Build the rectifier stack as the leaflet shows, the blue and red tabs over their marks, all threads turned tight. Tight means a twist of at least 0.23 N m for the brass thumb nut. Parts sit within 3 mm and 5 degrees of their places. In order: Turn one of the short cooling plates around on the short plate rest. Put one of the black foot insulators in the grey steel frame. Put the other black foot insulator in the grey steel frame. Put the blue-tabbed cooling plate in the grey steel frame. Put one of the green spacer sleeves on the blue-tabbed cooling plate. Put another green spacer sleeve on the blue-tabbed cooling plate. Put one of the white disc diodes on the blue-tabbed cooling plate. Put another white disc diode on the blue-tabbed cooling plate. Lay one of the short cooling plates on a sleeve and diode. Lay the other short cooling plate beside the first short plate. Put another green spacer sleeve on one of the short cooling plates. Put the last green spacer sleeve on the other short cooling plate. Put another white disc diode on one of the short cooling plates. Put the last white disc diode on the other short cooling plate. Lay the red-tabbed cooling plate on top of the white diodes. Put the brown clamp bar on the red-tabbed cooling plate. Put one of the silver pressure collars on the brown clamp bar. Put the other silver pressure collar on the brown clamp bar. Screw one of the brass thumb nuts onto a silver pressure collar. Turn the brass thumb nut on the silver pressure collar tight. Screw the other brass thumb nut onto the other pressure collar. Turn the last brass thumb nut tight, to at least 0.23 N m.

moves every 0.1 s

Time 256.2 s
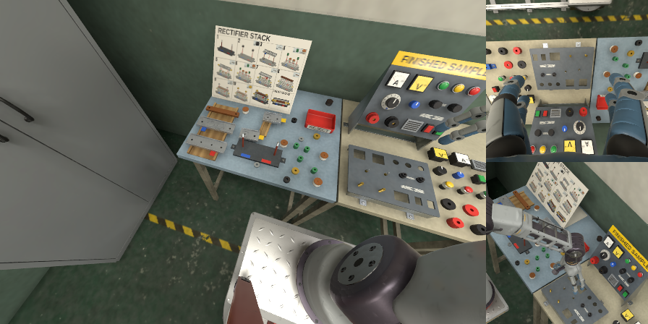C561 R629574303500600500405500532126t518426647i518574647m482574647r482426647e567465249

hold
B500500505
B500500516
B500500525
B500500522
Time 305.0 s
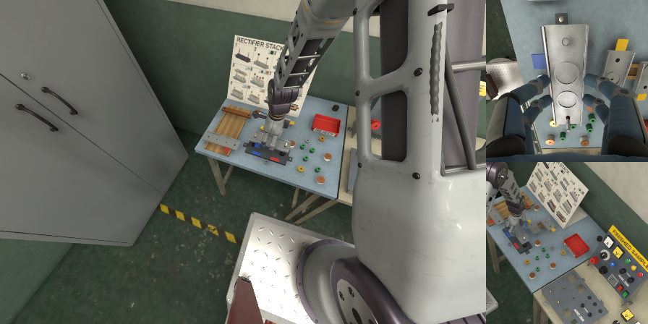C561 R529651358500600500537500593050t518467646i518533646m482533646r482467646e537502317

R500527500
R500524500
R500519500
R500513500
hold
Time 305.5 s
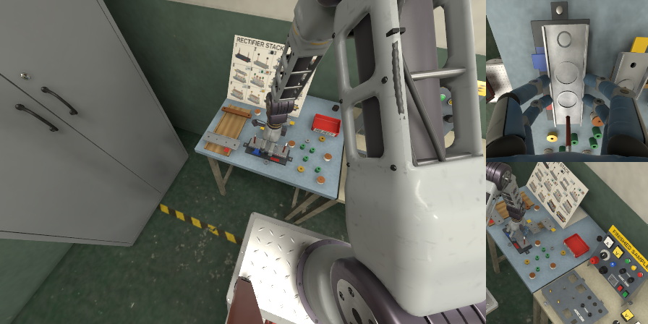C561 R529661358500600500537500593050t518467646i518533646m482533646r482467646e535510323

R500502500
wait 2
Rt500511498i500483496m500483496r500517496
Rt500501500i500499500m500499500r500501500
Rt500499500i500501500m500501500r500499500
hold
Rt500499500i500501500m500501500r500499500
hold
Rt500496500i500504500m500504500r500495500
R500497500t500494500i500505500m500506500r500494500
R500487500t500495500m500504500r500495500
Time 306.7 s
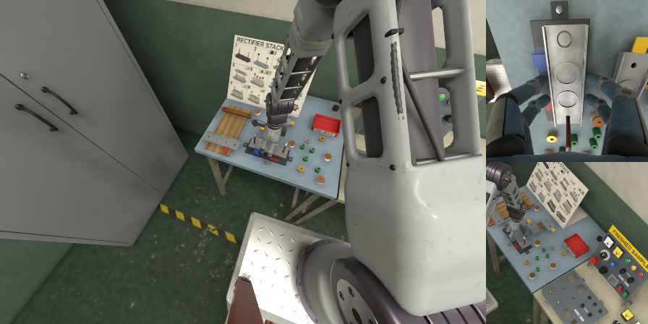C561 R529660358500600500537500593060t518462646i518538646m482538646r482462646e535510323

R500475500
R500466500
R500462500
R500464500
R500470500
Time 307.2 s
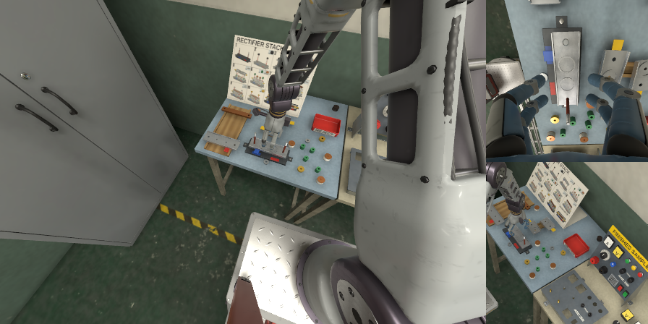C561 R529644358500600500537500593065t518459646i518540646m482540646r482460646e537498314

R500483500
hold
hold
hold
R515496494500493500500t500502500i500498500m500498500r500502500
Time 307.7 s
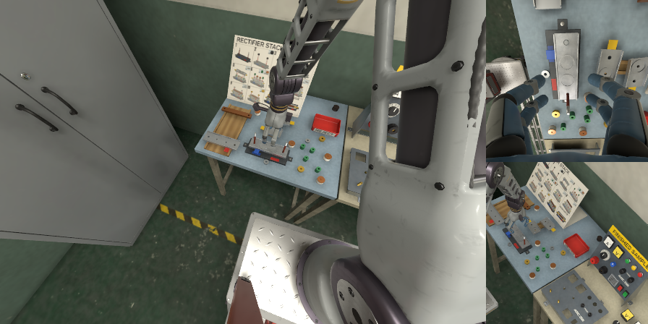C561 R529639358500600500537500593065t518459646i518540646m482540646r482460646e537495311

R532493487500484500500t500505500i500495500m500495500r500505500
R544493482500475500500t500509500i500491500m500491500r500509500
R548497480500468500500t500511500i500489500m500489500r500511500
R551499479500463499500t500511500i500488500m500488500r500512500
R552500479500460499500t500504500i500496500m500496500r500504500
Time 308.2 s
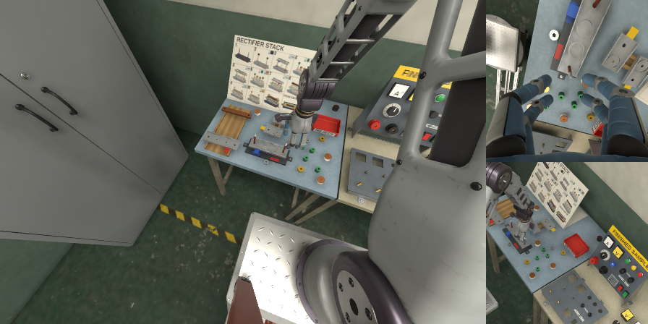C561 R551637349500600500491500600043t518471647i518530646m482529646r482470646e551490307

R551501479499458499500t500507498i500490498m500491498r500509498
R551503478499458499500t500501500i500499500m500499500r500501500
R549510479500459499500t500504500i500496500m500496500r500504500
R546519481500461500500t500502500i500496500m500496500r500504500
R536530485500465500500t500512497i500482495m500483495r500517495
